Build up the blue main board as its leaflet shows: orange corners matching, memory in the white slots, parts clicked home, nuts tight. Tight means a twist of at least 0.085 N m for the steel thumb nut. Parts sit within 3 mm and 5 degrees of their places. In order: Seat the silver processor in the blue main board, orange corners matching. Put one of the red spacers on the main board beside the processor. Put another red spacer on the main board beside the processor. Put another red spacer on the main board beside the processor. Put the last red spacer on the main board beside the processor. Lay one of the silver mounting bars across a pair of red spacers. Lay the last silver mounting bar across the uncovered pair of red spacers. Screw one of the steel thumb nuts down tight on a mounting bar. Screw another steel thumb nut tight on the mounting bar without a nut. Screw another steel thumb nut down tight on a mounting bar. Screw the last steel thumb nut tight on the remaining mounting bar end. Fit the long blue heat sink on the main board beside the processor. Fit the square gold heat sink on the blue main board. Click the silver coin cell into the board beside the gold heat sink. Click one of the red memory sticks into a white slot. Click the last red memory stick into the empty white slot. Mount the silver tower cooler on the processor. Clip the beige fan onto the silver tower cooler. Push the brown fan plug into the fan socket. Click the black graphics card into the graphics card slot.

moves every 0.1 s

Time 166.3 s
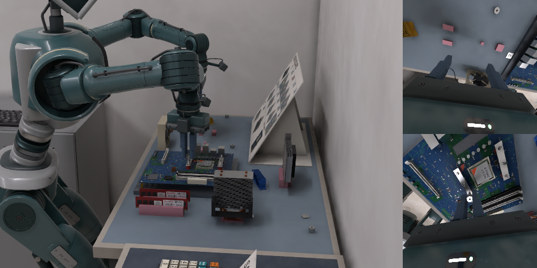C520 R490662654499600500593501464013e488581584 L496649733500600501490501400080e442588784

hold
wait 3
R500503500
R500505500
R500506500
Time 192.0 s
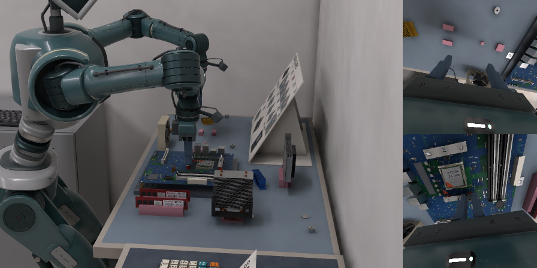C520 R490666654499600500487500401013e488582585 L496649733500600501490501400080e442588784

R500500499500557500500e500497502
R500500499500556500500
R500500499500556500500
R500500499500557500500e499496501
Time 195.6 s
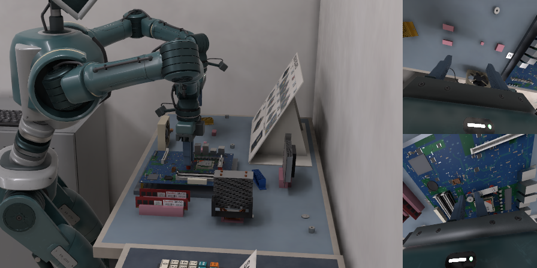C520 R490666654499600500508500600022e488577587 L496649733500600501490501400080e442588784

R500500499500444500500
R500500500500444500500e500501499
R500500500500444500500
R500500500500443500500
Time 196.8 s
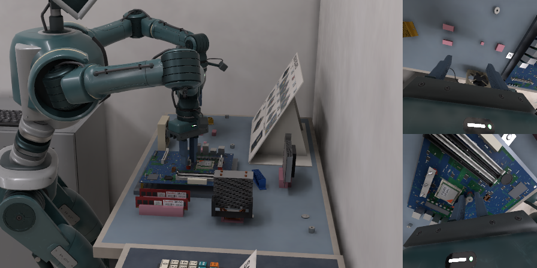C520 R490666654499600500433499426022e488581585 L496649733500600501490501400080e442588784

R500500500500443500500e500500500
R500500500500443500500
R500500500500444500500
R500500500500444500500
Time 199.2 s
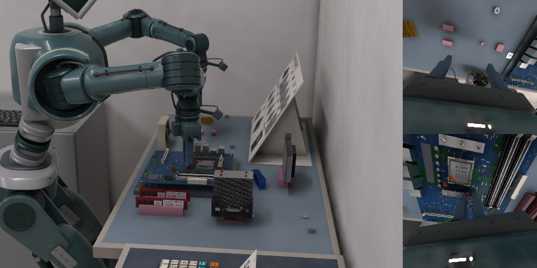C520 R490666654499600500518500402013e488582585 L496649733500600501490501400080e442588784

R501500500500557500500
R501500499500557500500
R501500499500557500500e499496500
R500500499500556500500
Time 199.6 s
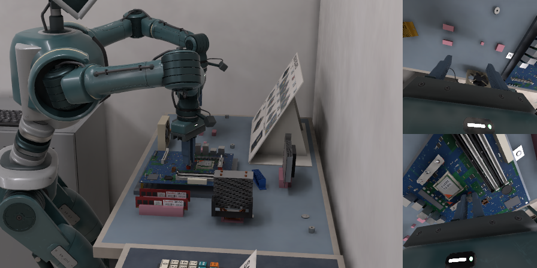C520 R490666654499600500439499420013e488581585 L496650733500600501490501400080e442588784

R499500500500557500500
R499500500500557500500
R500500500500556500500e500496502
R500500499500556500500
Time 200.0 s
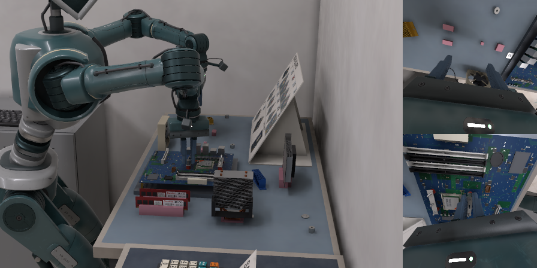C520 R490666654499600500400499490013e488580586 L496649733500600501490501400080e442588784

R500500500500558500500
R500500500500557500500e500497503
R500500500500556500500
R500500500500557500500
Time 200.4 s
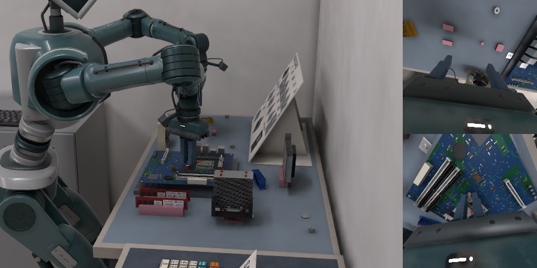C520 R490666654499600500426499568013e488579587 L496649733500600501490501400080e442587784

R500500500500557500500e499495502
R500500500500557500500
R500500500500556500500
R500500500500556500500
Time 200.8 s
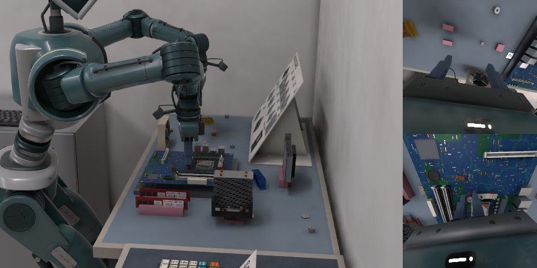C520 R490666654499600500500500600013e488577587 L496649733500600501490501400080e442588784

R500500499500558500500e499493503
R500500499500557500500
R500500499499556500500
R500500499499556500500
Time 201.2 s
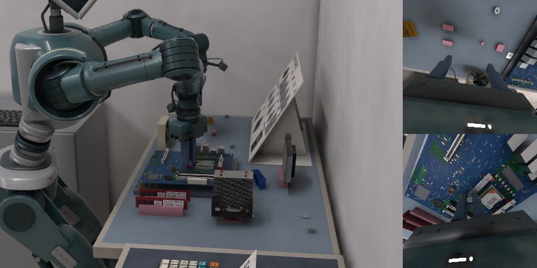C520 R490666655499600500574500568013e488575588 L496649733500600501490501400080e442588784

R500500499500554500500
R499500500500534500500
R499500500500512500500
hold
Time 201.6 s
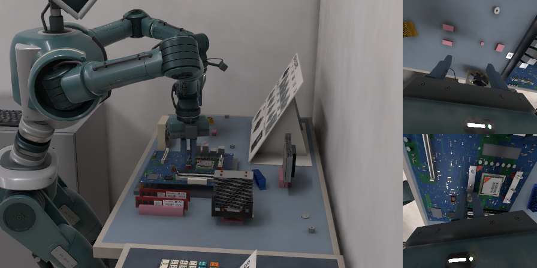C520 R490666654500600500597500523012e487575589 L496649733500600501490501400080e442588784

hold
R499498500
R499497500
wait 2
R499497500500500501510 L503495498500498500460
R499497500500500501509 L509493495500495500460
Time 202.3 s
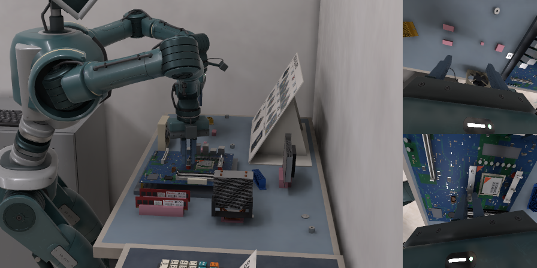C520 R490666654499600500597501523017e487575588 L496649733500600501491501400077e443587784

R500498500500500500500 L521504489500489500460
R501499500 L532518484500484500461
R501493500 L539527480500480500500
R500487498 L541528479500478500500e532513465
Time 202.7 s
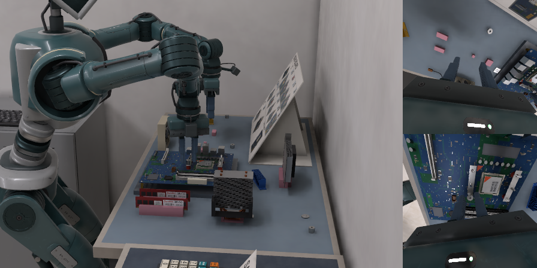C520 R490664654499600500597501522021e487574588 L508654726499600501513502401041e453590775

R499483488 L540527479500479499500e528511464
R499483476e485490473 L536525482500481499500
R498484463 L525522487500486499500
R497486454 L514516493500493499500
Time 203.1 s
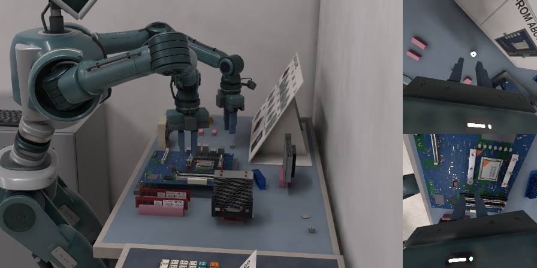C520 R490657645499600500597501523021e481570577 L523665719499600501539502408029e463595761

R497487449 L506509498500497499500
R497487450e464517448
R497487450e461528449 L500500500
R498487449e457531453
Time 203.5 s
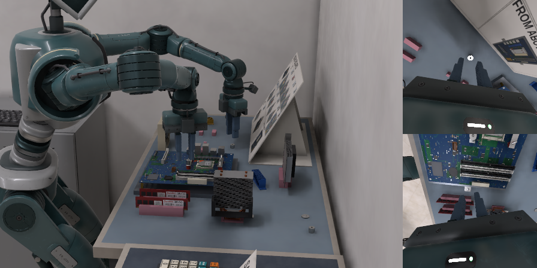C520 R488651624499600501597501523021e466578554 L524667718500600501541501409029e464597760

R498488449
R498488449
R497487448
R497487449
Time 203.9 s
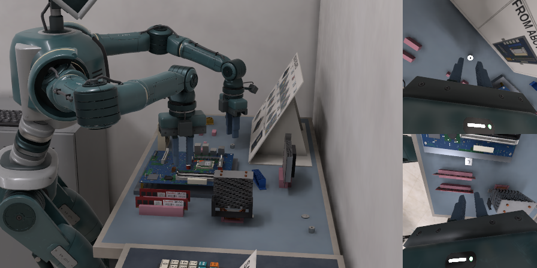C520 R487646602499600501597501523021e445590539 L524667718500600501541501409029e464597760

R498488452
R499491457
R499497468
R499501480
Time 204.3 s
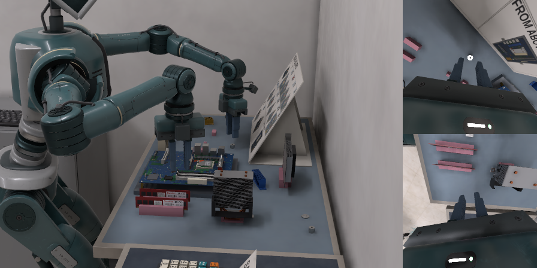C520 R487642585499600501597501523021e432601535 L524667718500600501541501409029e464597760

R499502491
hold
hold
L500507500
